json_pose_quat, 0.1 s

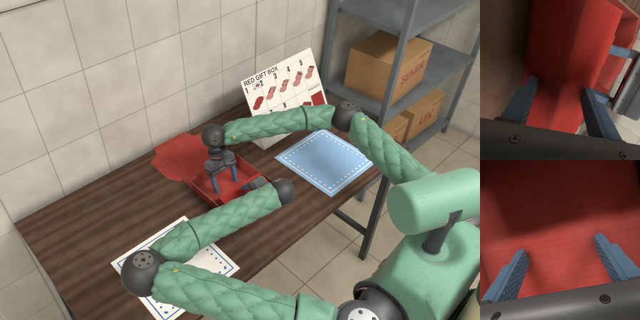R 799 6 17, -30 1 -95, 5 100 0, 81. L 672 12 58, 74 -4 -67, 67 -3 74, 53. Base. Camera -81 777 1214, 53 -51 -68, -70 -72 0
{"right": {"position": [0.799, 0.006, 0.017], "rotation": [0.151, -0.022, -0.988, -0.003], "gripper": 0.081}, "left": {"position": [0.672, 0.012, 0.058], "rotation": [0.295, 0.659, 0.632, 0.280], "gripper": 0.053}, "base": [0.000, 0.000, 0.000]}

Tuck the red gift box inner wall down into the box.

{"right": {"position": [0.797, 0.005, 0.006], "rotation": [0.155, -0.022, -0.988, -0.001]}, "left": {"position": [0.674, 0.012, 0.049], "rotation": [0.250, 0.678, 0.650, 0.235], "gripper": 0.049}}
